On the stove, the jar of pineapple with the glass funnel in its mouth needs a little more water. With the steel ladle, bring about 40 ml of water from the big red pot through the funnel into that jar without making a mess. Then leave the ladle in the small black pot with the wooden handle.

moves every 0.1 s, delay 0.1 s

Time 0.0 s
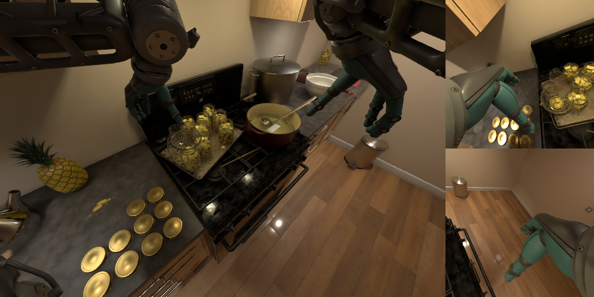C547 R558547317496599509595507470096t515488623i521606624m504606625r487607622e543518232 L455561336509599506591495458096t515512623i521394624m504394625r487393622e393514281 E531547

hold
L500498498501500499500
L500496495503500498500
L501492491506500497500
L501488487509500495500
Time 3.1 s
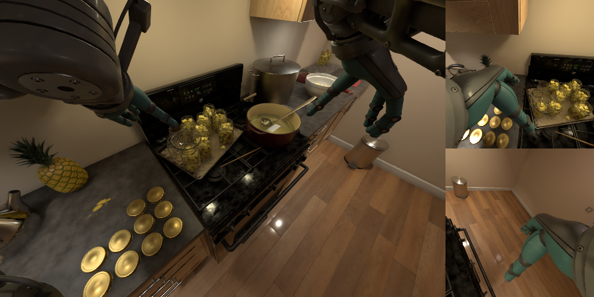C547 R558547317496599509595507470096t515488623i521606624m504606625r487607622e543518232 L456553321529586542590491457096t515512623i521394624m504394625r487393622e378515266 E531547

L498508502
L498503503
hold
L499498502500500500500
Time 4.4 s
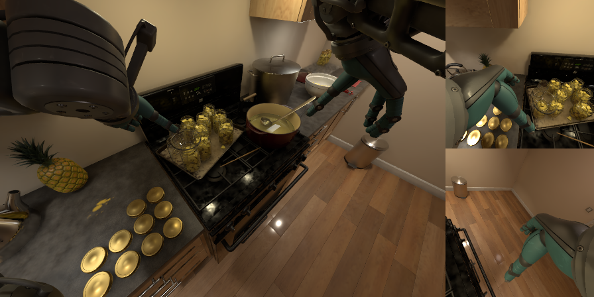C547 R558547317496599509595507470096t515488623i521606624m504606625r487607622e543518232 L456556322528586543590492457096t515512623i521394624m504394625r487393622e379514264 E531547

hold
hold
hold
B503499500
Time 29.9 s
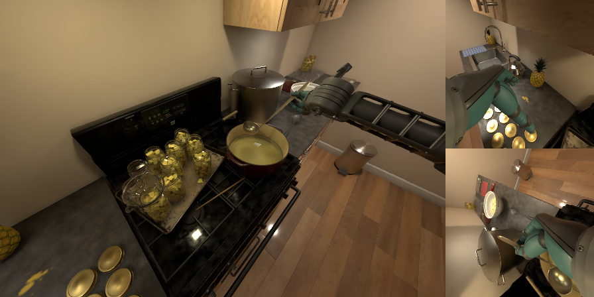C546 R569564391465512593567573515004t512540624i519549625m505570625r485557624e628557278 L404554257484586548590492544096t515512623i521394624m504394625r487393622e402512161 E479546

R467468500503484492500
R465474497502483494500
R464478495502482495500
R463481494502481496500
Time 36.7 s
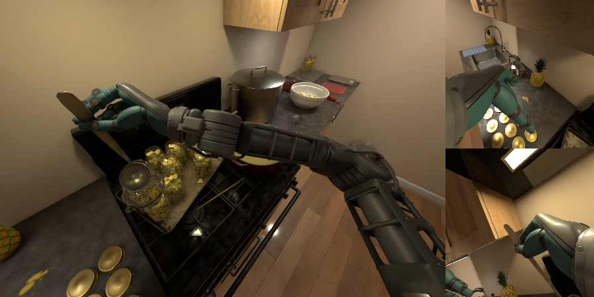C546 R443536302409520463458443571003t515544623i519553626m505570625r486549621e580574306 L404554257484586548590492544096t515512623i521394624m504394625r487393622e402512161 E479546

R510506482514502510500t503525487r501498499e492554493
R511507481514502511500e493552489
R512508481515502512500e491554484
R512510481515502512500e491552480
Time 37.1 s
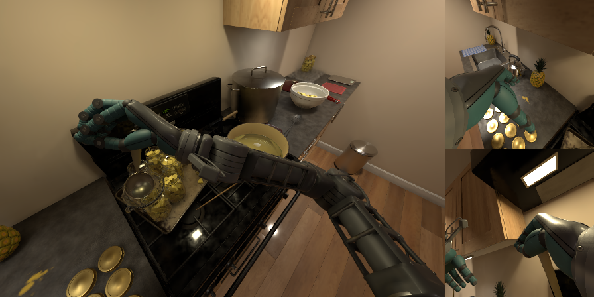C546 R448539294406513469470424558000t513549621i519552626m505570625r487547620e578596303 L404554257484586548590492544096t515512623i521394624m504394625r487393622e402512161 E479546

R511512481515501512500m500501500e492548478
R508509485511501509500
hold
hold
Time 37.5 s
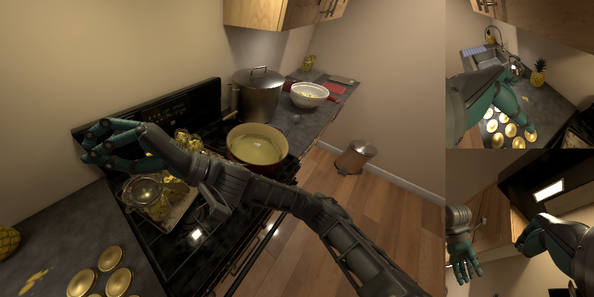C546 R452543287404505473484411543000t512549621i519553626m505571625r487547620e575615295 L404554257484586548590492544096t515512623i521394624m504394625r487393622e402512161 E479546

R500500501500499500500
hold
R500500500500500500500
hold
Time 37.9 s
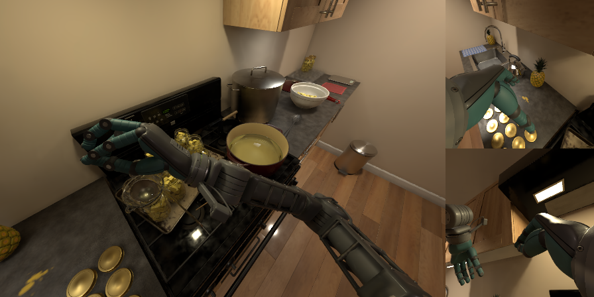C546 R452543287404505472483411543000t512549621i519553626m505571625r487547620e575616294 L404554257484586548590492544096t515512623i521394624m504394625r487393622e402512161 E479546

R500500500
hold
hold
hold
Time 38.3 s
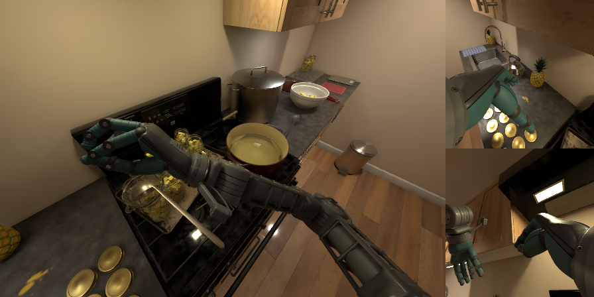C546 R452543287404504472484411543000t512549621i519553626m505571625r487547620e575616294 L404554257484586548590492544096t515512623i521394624m504394625r487393622e402512161 E479546

hold
hold
hold
hold
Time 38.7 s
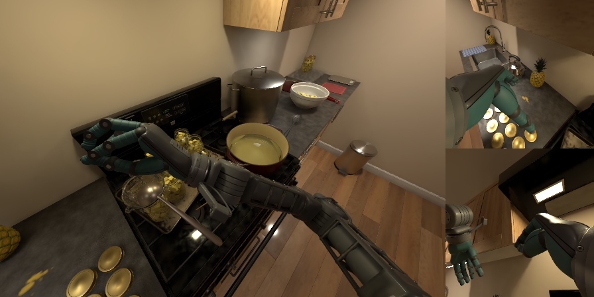C546 R452543287404504472483411543000t511549620i519552626m505571625r487547620e575616294 L404554257484586548590492544096t515512623i521394624m504394625r487393622e402512161 E479546

hold
hold
hold
hold
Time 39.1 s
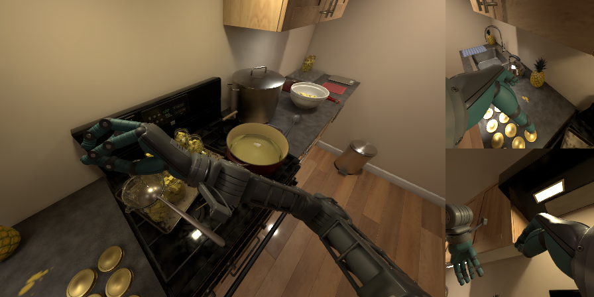C546 R452543287404504472483411543000t511549620i519552626m505571625r487547620e575616294 L404554257484586548590492544096t515512623i521394624m504394625r487393622e402512161 E479546

hold
hold
hold
hold
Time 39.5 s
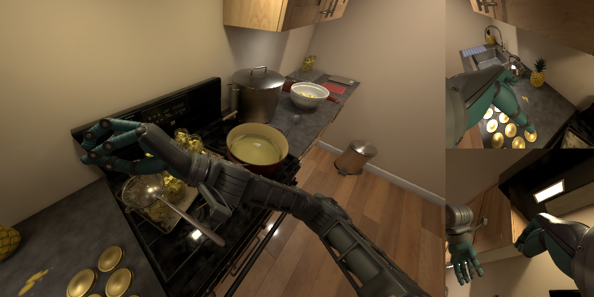C546 R452543287404504472483411543000t511550620i519552626m505571625r487547620e575616294 L404554257484586548590492544096t515512623i521394624m504394625r487393622e402512161 E479546

hold
hold
hold
hold
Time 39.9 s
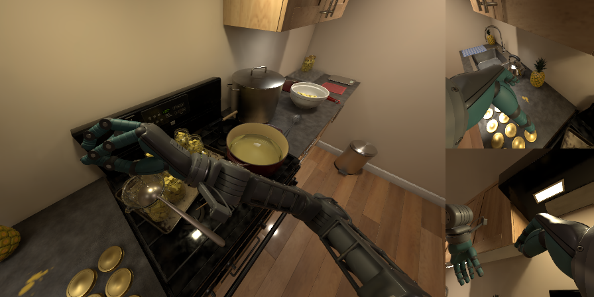C546 R452543287404504472483411543000t511550620i519552626m505571625r487547620e575616294 L404554257484586548590492544096t515512623i521394624m504394625r487393622e402512161 E479546

hold
hold
hold
hold
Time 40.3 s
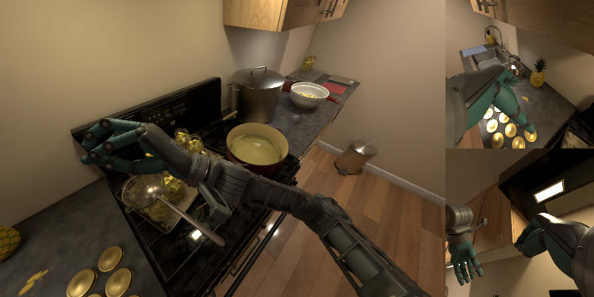C546 R452543287404504472483411543000t511550620i519552626m505571625r487547620e575616294 L404554257484586548590492544096t515512623i521394624m504394625r487393622e402512161 E479546

hold
hold
hold
hold
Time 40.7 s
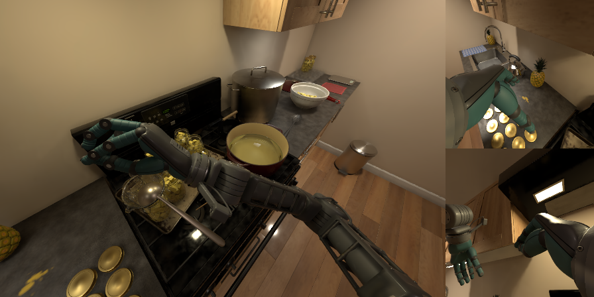C546 R452543287404504472483411543000t511551620i519552626m505571625r487547620e575616294 L404554257484586548590492544096t515512623i521394624m504394625r487393622e402512161 E479546

hold
hold
hold
hold
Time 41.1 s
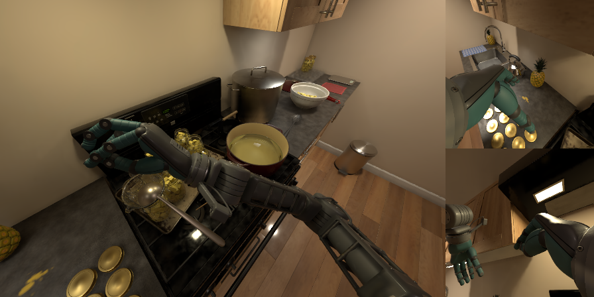C546 R452543287404504472483411543000t510555618i519547624m505571625r487547620e575616294 L404554257484586548590492544096t515512623i521394624m504394625r487393622e402512161 E479546

hold
hold
hold
hold
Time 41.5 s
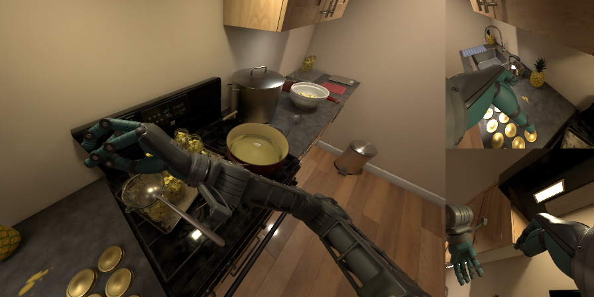C546 R452543287404504472483411543000t510555618i519547624m505571625r487547620e575616294 L404554257484586548590492544096t515512623i521394624m504394625r487393622e402512161 E479546

hold
hold
hold
hold
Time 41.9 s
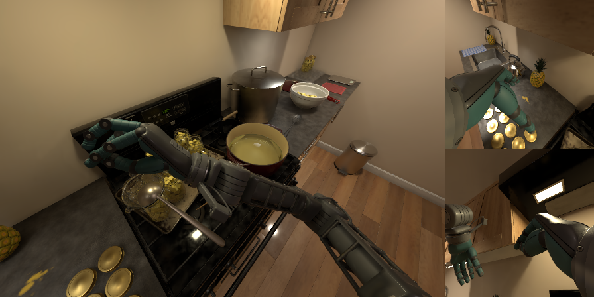C546 R452543287404504472483411543000t510555618i519547624m505571625r487547620e575616294 L404554257484586548590492544096t515512623i521394624m504394625r487393622e402512161 E479546

hold
hold
hold
hold
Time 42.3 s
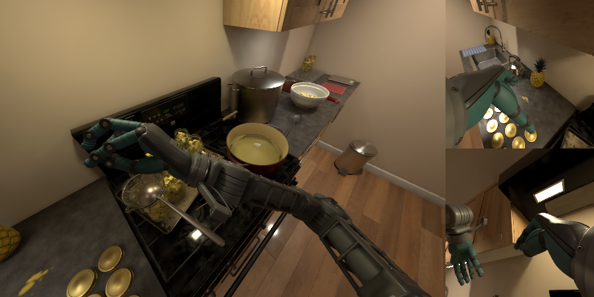C546 R452543287404504472483411543000t510555618i519547624m505571625r487547620e575616294 L404554257484586548590492544096t515512623i521394624m504394625r487393622e402512161 E479546

hold
hold
hold
hold
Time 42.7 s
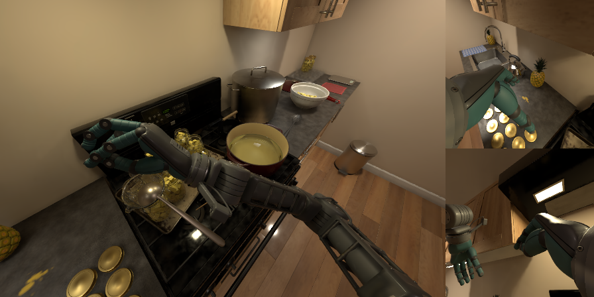C546 R452543287404504472483411543000t510555618i519547624m505571625r487547620e575616294 L404554257484586548590492544096t515512623i521394624m504394625r487393622e402512161 E479546

hold
hold
hold
hold
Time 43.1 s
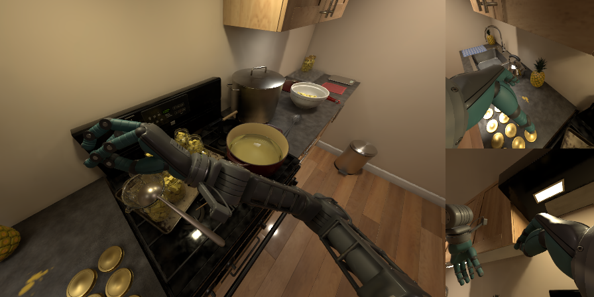C546 R452543287404504472483411543000t510555618i519547624m505571625r487547620e575616294 L404554257484586548590492544096t515512623i521394624m504394625r487393622e402512161 E479546

hold
hold
hold
hold
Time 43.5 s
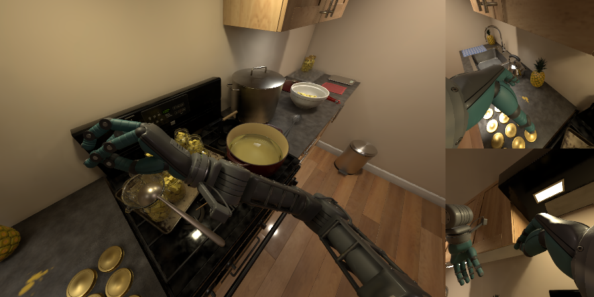C546 R452543287404504472483411543000t510555618i519547624m505571625r487547620e575616294 L404554257484586548590492544096t515512623i521394624m504394625r487393622e402512161 E479546

hold
hold
hold
hold
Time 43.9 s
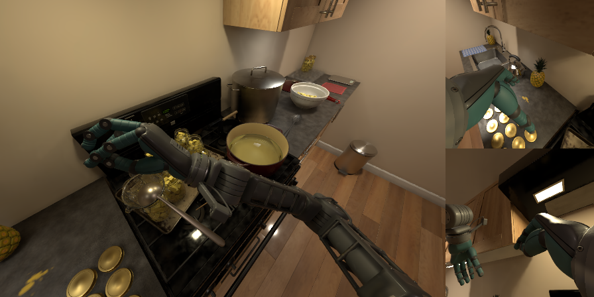C546 R452543287404504472483411543000t510555618i519547624m505571625r487547620e575616294 L404554257484586548590492544096t515512623i521394624m504394625r487393622e402512161 E479546

hold
hold
hold
hold
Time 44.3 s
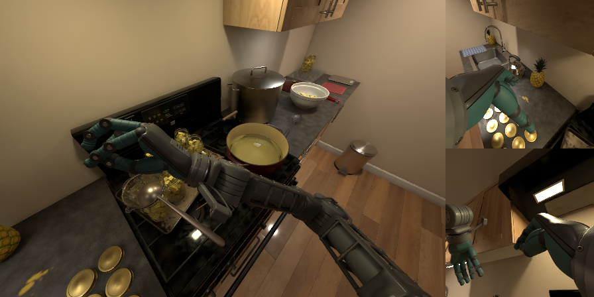C546 R452543287404504472483411543000t510555618i519547624m505571625r487547620e575616294 L404554257484586548590492544096t515512623i521394624m504394625r487393622e402512161 E479546

hold
hold
hold
hold
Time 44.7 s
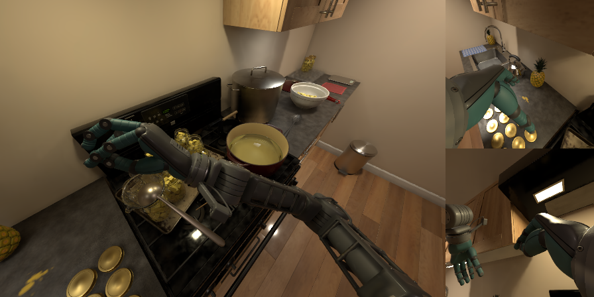C546 R452543287404504472483411543000t510555618i519547624m505571625r487547620e575616294 L404554257484586548590492544096t515512623i521394624m504394625r487393622e402512161 E479546

hold
hold
hold
hold
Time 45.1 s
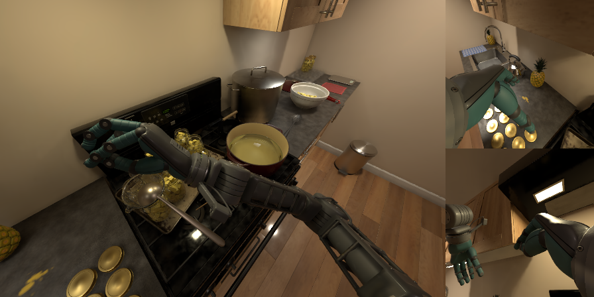C546 R452543287404504472483411543000t510555618i519547624m505571625r487547620e575616294 L404554257484586548590492544096t515512623i521394624m504394625r487393622e402512161 E479546

hold
hold
hold
hold
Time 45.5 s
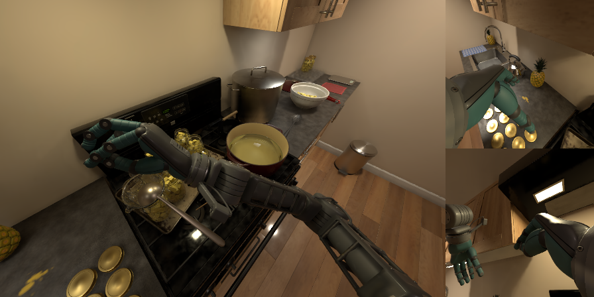C546 R452543287404504472483411543000t510555618i519547624m505571625r487547620e575616294 L404554257484586548590492544096t515512623i521394624m504394625r487393622e402512161 E479546

hold
hold
hold
hold
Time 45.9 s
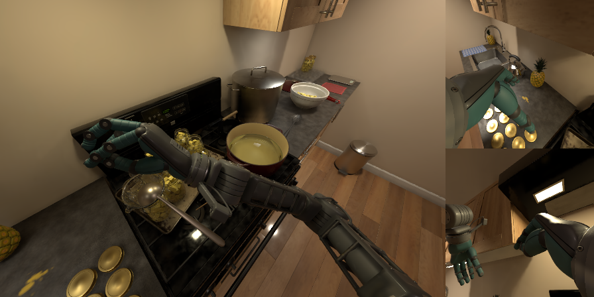C546 R452543287404504472483411543000t510555618i519547624m505571625r487547620e575616294 L404554257484586548590492544096t515512623i521394624m504394625r487393622e402512161 E479546

hold
hold
hold
hold
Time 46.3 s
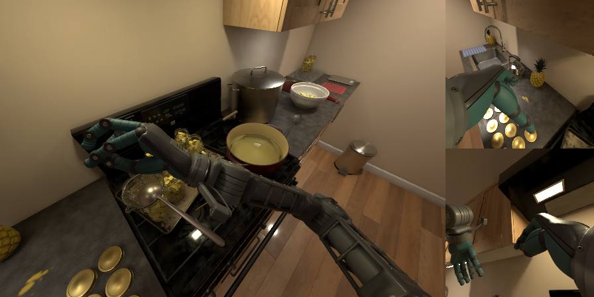C546 R452543287404504472483411543000t510555618i519547624m505571625r487547620e575616294 L404554257484586548590492544096t515512623i521394624m504394625r487393622e402512161 E479546

R503503501498500498500t505495502i500500499m499493500r500513502
R507506501496500496500t501465506i502529503m499505501r500525502
R512510501493500493500t501466505i502528503m500507500r499524502e519498499
R516513502491500491500t502471504r501513500e522499497
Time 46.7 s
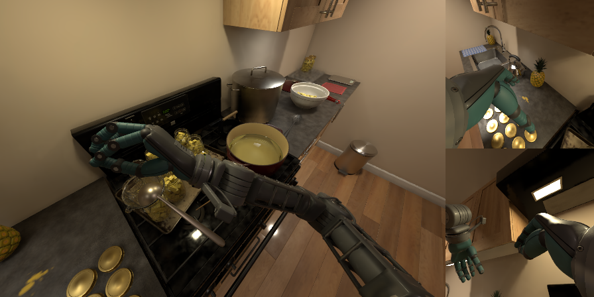C546 R454545288404507472480414546012t511538622i520560626m504571626r487564622e577615294 L404554257484586548590492544096t515512623i521394624m504394625r487393622e402512161 E479546

R520516503489500489500t503487501i501509500r501508499e527496496
R522517503487500487500e533490497
R522518503487500486500i500501499r500504500e536483498
R522518504487500486500t502499500
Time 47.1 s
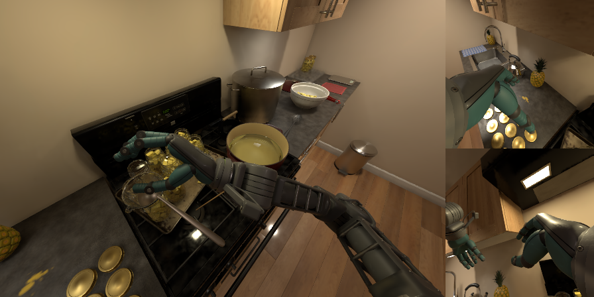C546 R463552289406519470466428561043t514518624i522576626m504576625r488576621e589613293 L404554257484586549590492544096t515512623i521394624m504394625r487393622e402512161 E479546

R522518504487500487500
R522518504487500487500
R520519503487500487500
R519519504487500488500
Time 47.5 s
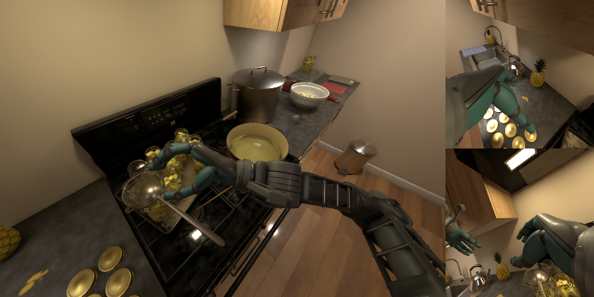C546 R473560291411530465454450573044t515517624i521576626m504576625r488577622e604604291 L404554257484586549590492544096t515512623i521394624m504394625r487393622e402512161 E479546

R518520504486500488500
R517520504485500488500
R515520503485500489500
R514521503485501489500
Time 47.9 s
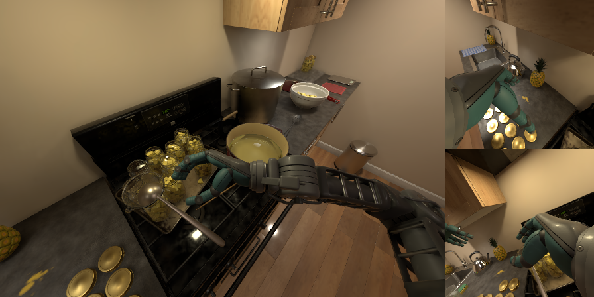C546 R481569292417537458448475582044t515517624i521576626m504576625r488577622e616596287 L404554257484586549590492544096t515512623i521394624m504394625r487393622e402512161 E479546

R513522504485501489500
R512521504485501490500
R511521504485501491500
R510522503484501491500
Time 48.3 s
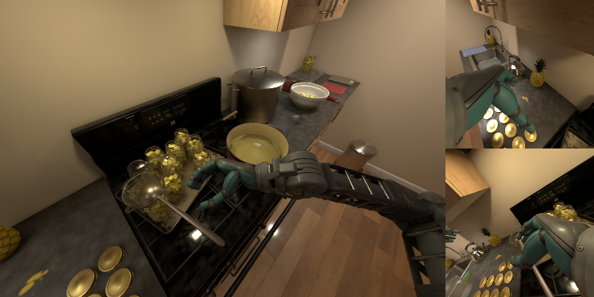C546 R486579293422538451448503585044t515517624i521576626m504576625r488577622e621592284 L404554257484586549590492544096t515512623i521394624m504394625r487393622e402512161 E479546

R508522503484502491500
R507522503484502491500
R507522503484502492500
R507522503483502492500
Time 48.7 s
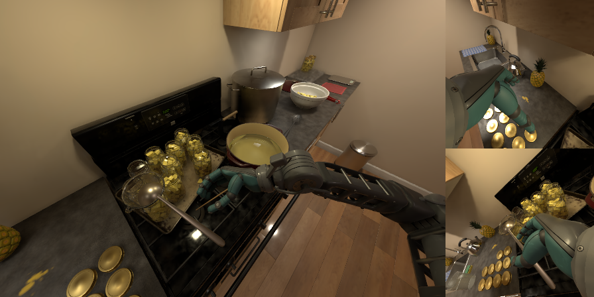C546 R490588294425535444452530582044t515517624i521576626m504576625r488577622e623592282 L404554257484586548590492544096t515512623i521394624m504394625r487393622e402512161 E479546

R506523503484502492500
R505523503485502493500
R505523503485502493500
R505524502485501493500
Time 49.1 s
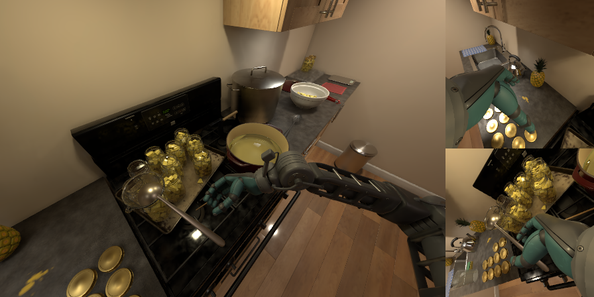C546 R493598295427529438459554573044t515517624i521576626m504576625r488577622e623593281 L404554257484586548590492544096t515512623i521394624m504394625r487393622e402512161 E479546

R504525502485500494500
R502527502486500495500
R499531501488498497500
R497533500490496500500
